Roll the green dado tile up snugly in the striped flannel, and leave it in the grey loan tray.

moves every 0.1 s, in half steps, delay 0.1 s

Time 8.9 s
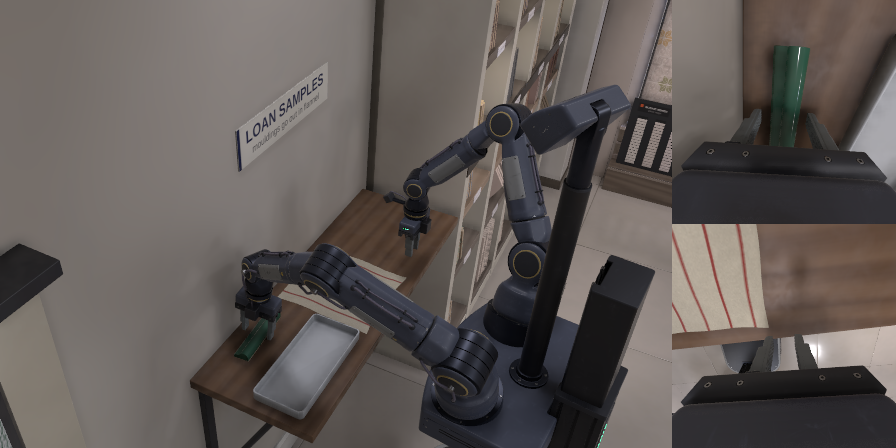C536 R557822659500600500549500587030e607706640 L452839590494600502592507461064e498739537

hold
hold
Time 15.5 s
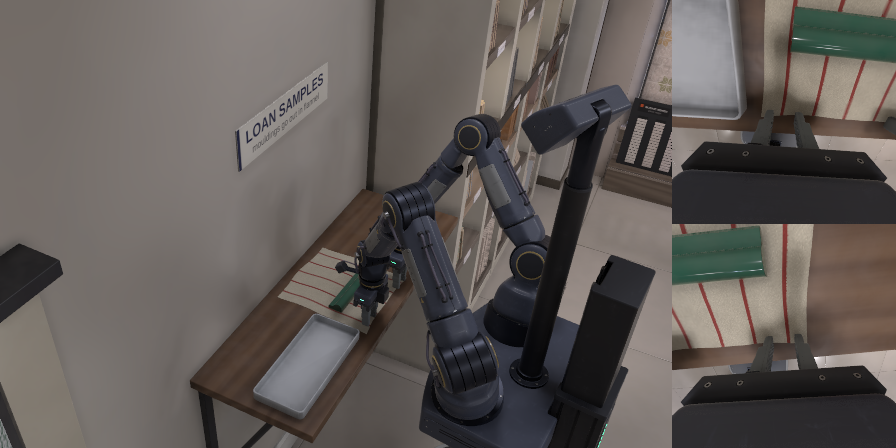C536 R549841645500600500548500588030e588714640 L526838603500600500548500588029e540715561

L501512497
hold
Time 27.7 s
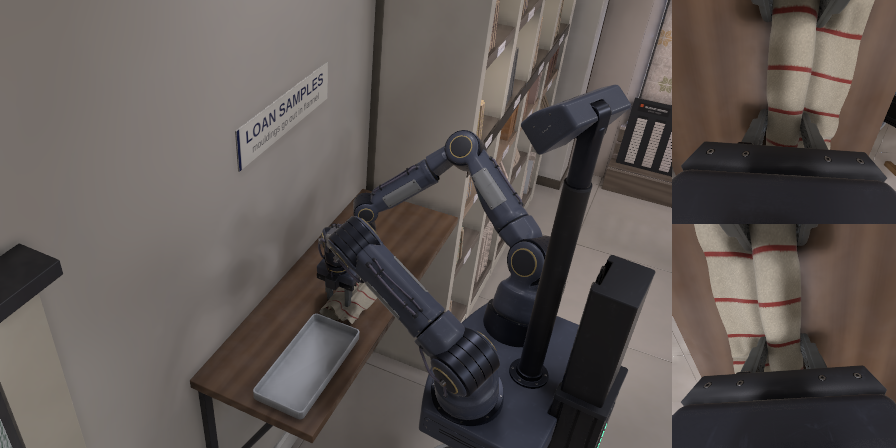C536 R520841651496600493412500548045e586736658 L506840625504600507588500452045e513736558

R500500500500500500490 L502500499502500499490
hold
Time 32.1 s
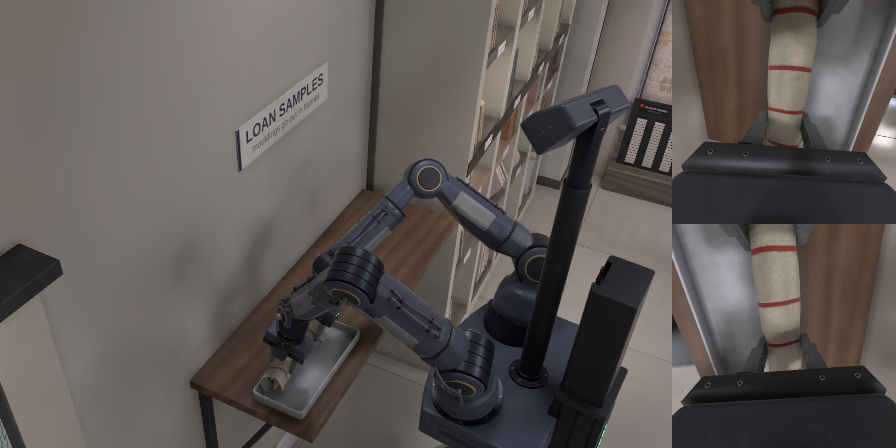C536 R486831581476597503413477544045e556731615 L472831555484597518587523456045e511713504

R538528481488500477500 L539526483488502477500
R540526480488502477500 L541526482488502477500
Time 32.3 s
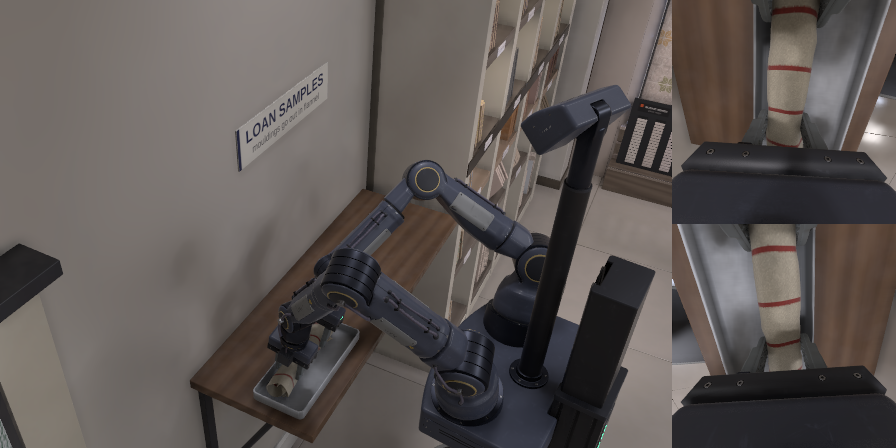C536 R490834580482598499412484545045e555733616 L476834553490598515588515455045e509714504

R534518483490502483500e492530517 L536520485491500482500
R528510488494500490500 L528512488495500489500
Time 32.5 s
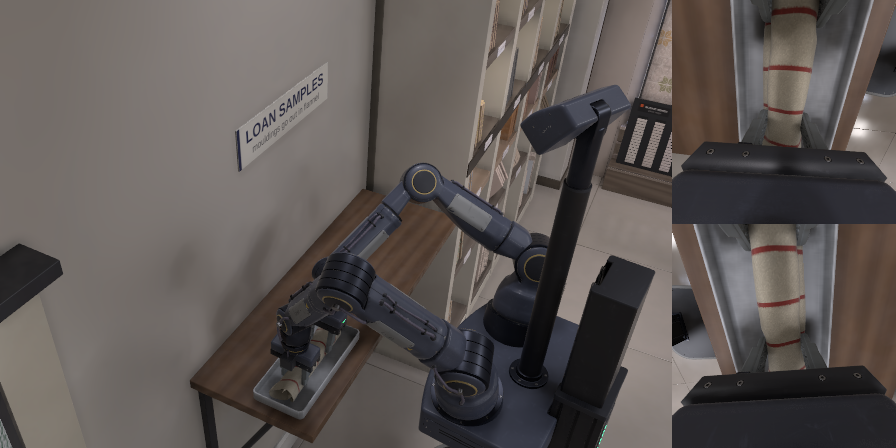C536 R494837577491599495411494546045e553736618 L480837551499599510589506454045e507717504

R518506491 L519506493
R507502496499500498500 L510502496499500498500
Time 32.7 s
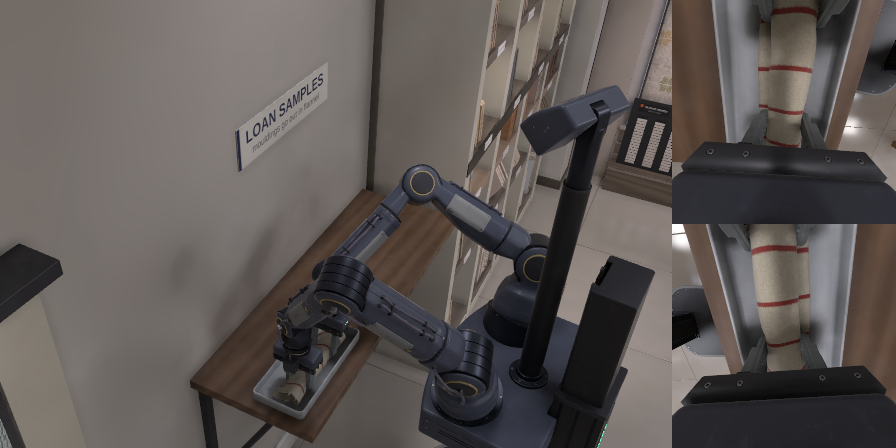C536 R496839576495600493411499546045e553738619 L482838550503600508589501454045e507718504

hold
hold
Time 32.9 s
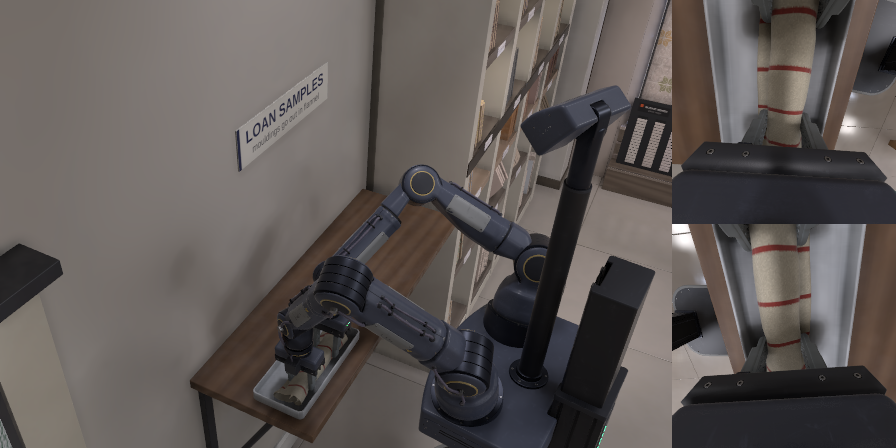C536 R497839576496600493411500546045e553738619 L483839549504600508589500454045e506718504

R503500501500500500519 L503502501500500500519
hold
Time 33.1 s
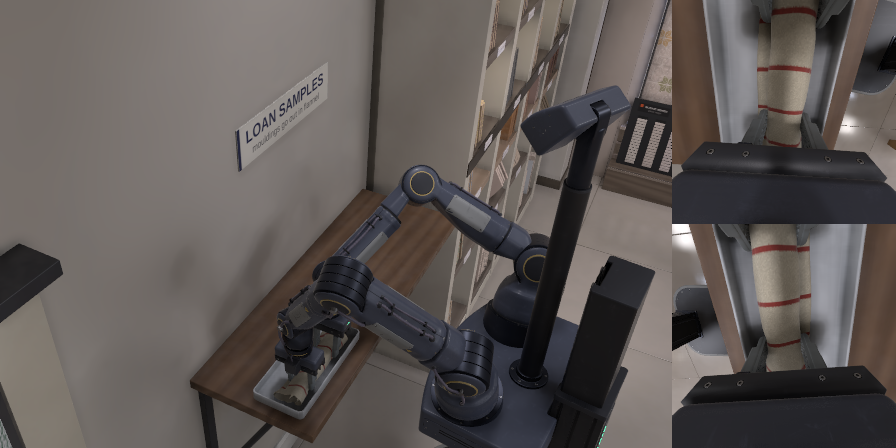C536 R497839576496600492411500546045e553738619 L483839549504600508589500454045e506718504

L503500501
hold
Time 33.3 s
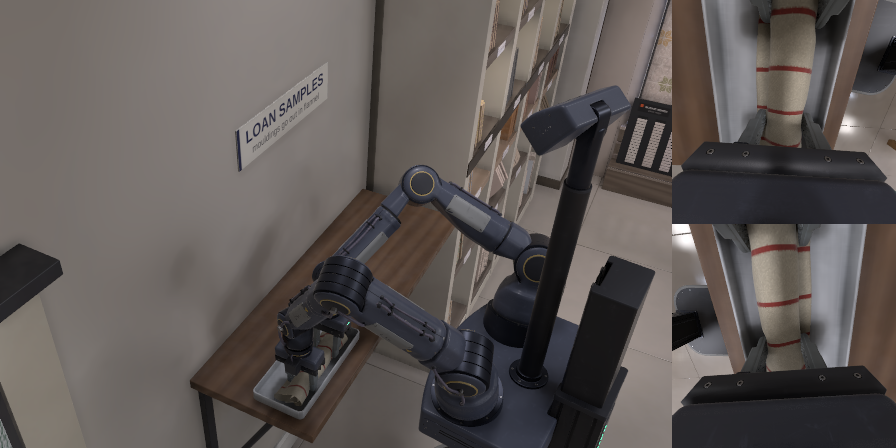C536 R497839576496600492411500546045e553738619 L483839549504600508589500454059e506718504

hold
hold
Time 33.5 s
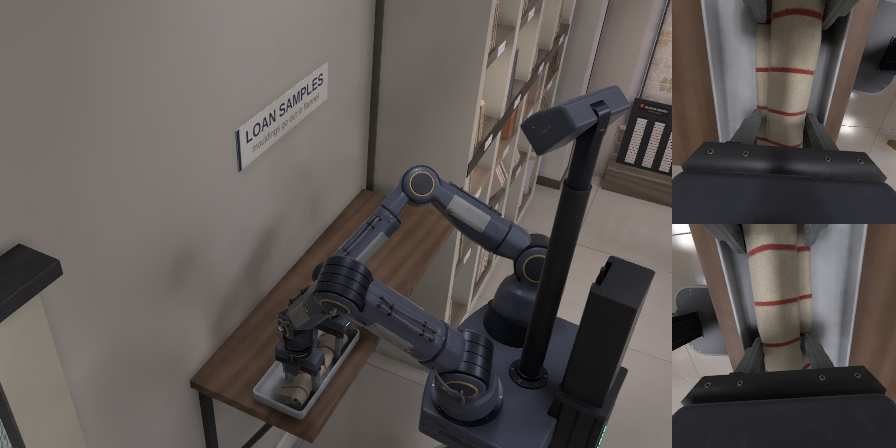C536 R497839576496600492411500546064e553739619 L483839549504600508589500454064e506718504

R503494501 L503494501
R503472501 L504472500
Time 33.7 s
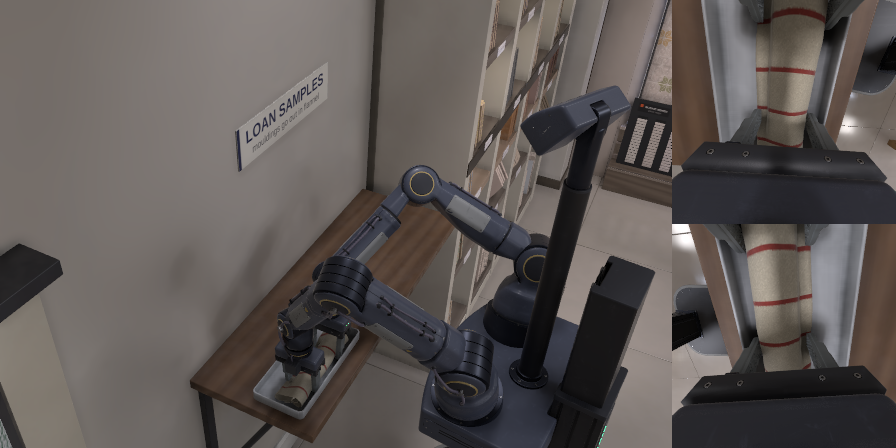C536 R497839576496600492411500546064e553739619 L483839549504600508589500454064e506718504

R506446499 L506446499
R516420492 L515420493
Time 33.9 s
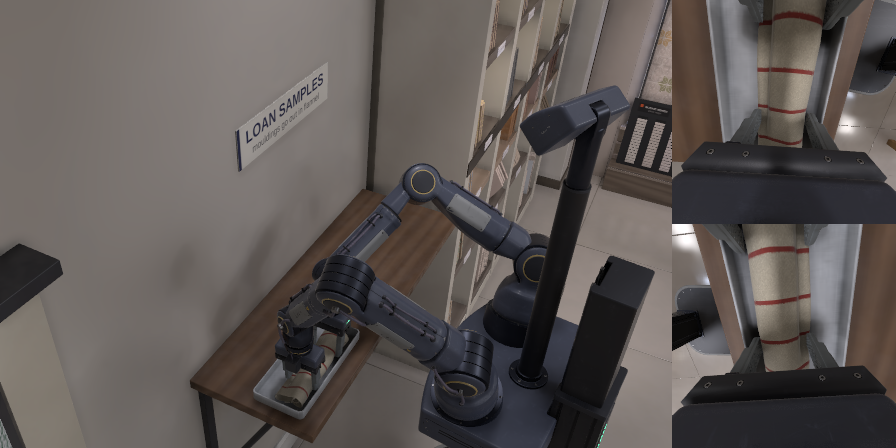C536 R497836576496600493411500546064e554737619 L484836549504600508589500454064e508717503

R527404486 L528406488
R541404479 L541404479
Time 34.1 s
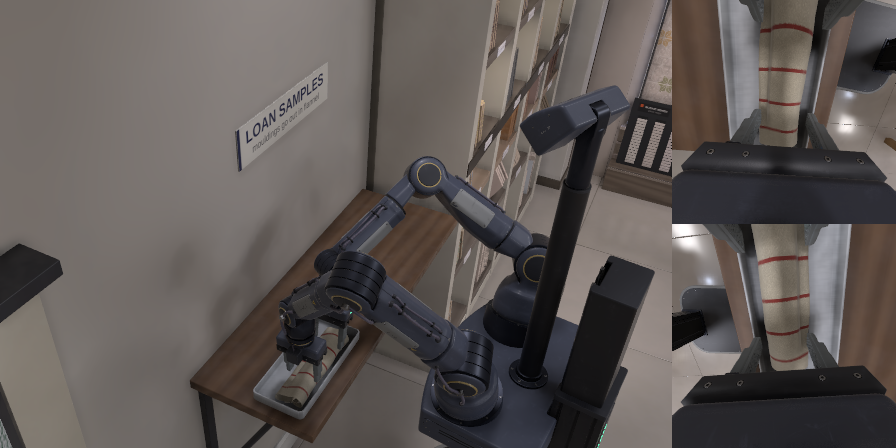C536 R499827575496600492411500546064e556733620 L485827548504600508589500454064e512712500

R551414476 L550414474
R551432476 L553432475
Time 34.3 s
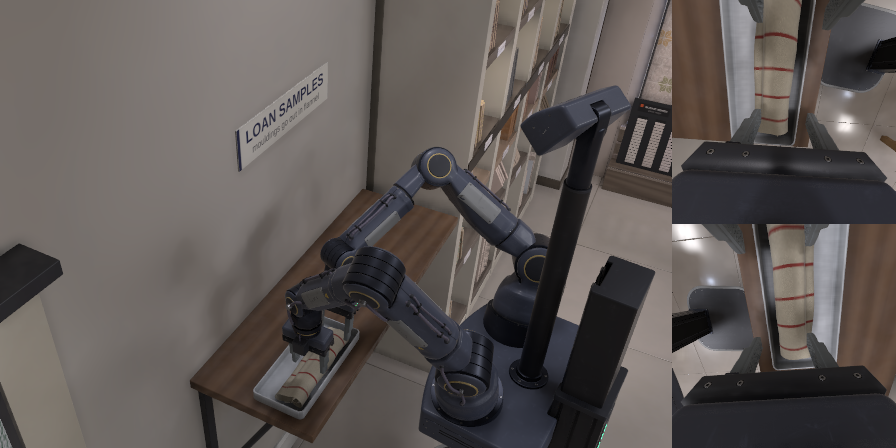C536 R503817572496600493411500546064e561726620 L490817546504600508589500454064e520707496

R546452479 L546454479
R526478489 L526478489
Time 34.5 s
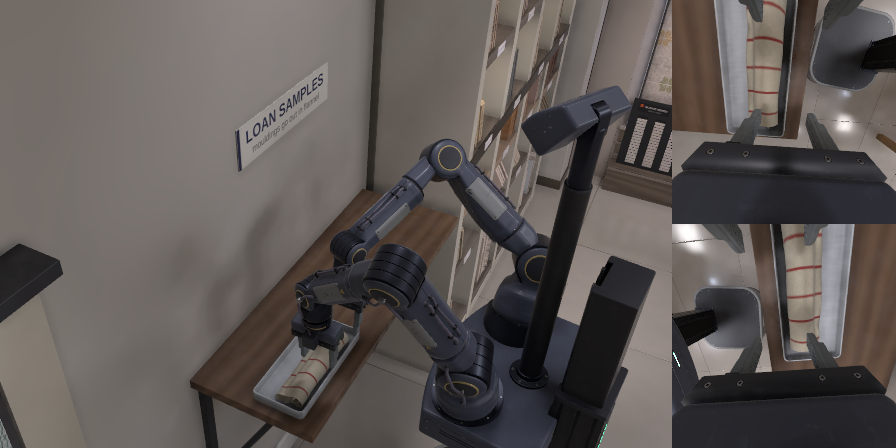C536 R508811570496600493411500546064e565720619 L495811543503600508589501454064e528702492

R510492496 L511492495
hold
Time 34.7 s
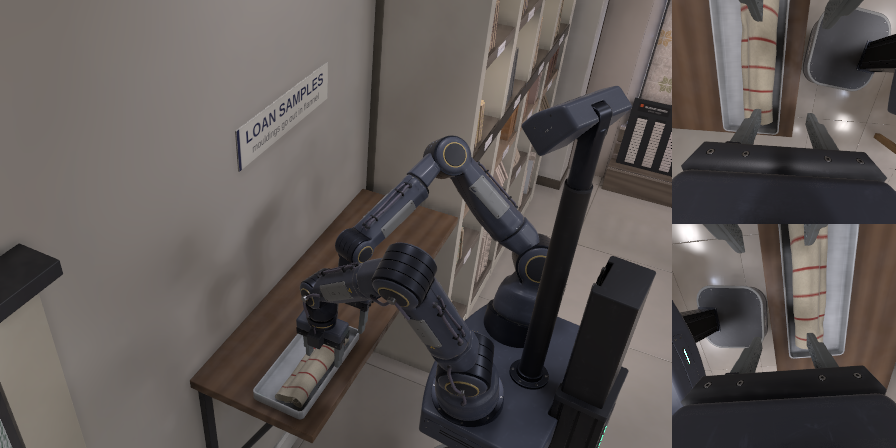C536 R510809569496600493411500546064e567718619 L497809542504600508589500454064e532700491

hold
hold
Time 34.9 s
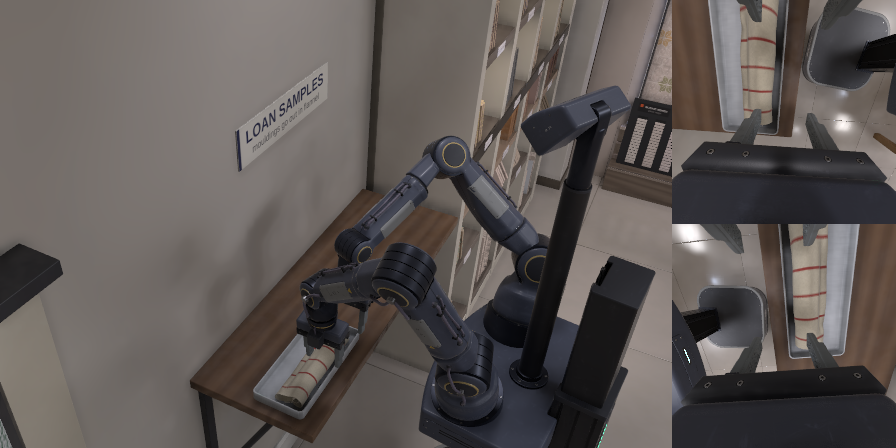C536 R510809569496600493411500546064e567718619 L497809542504600508589500454064e532700491

hold
hold
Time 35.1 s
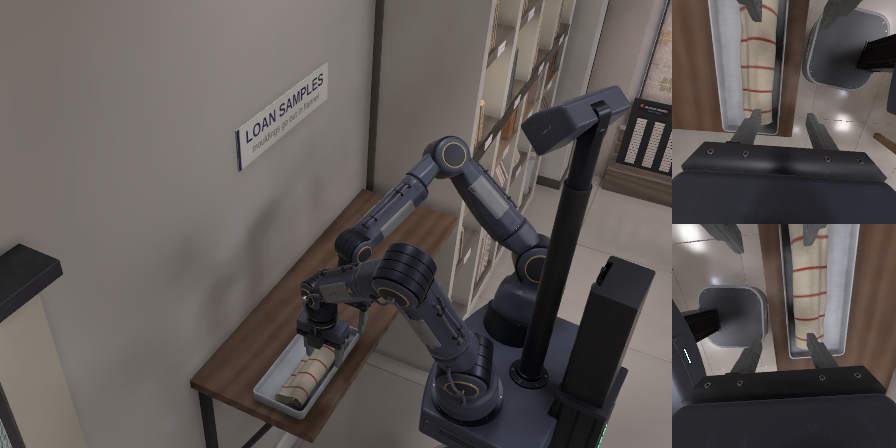C536 R510809569496600493411500546064e567718619 L497809542504600508589500454064e532700491

R503498501
hold
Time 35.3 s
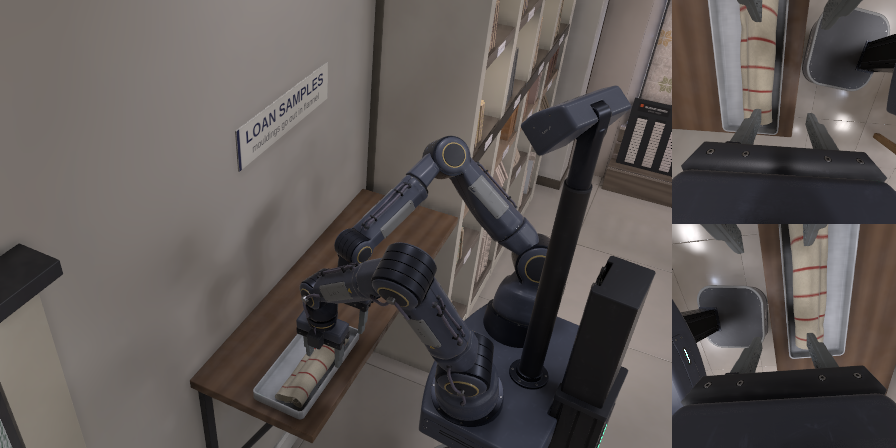C536 R510809569496600493411500546064e567718619 L497809542504600508589500454064e532700491

hold
hold
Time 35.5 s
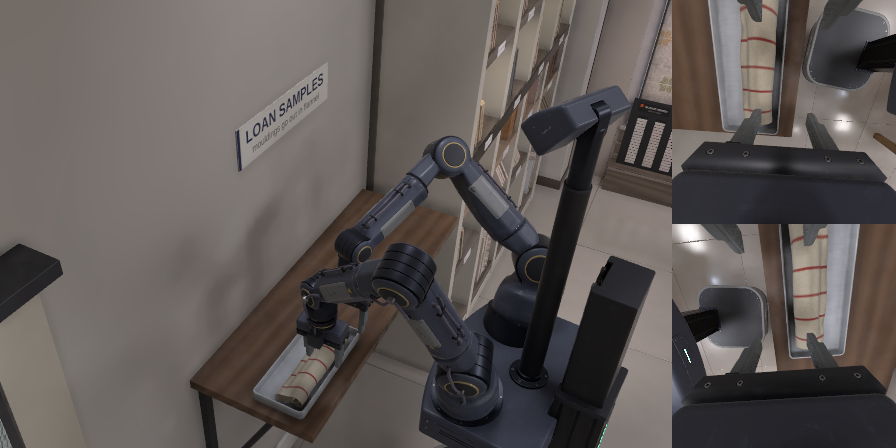C536 R510809569496600493411500546064e567718619 L497809542504600508589500454064e532700491

done
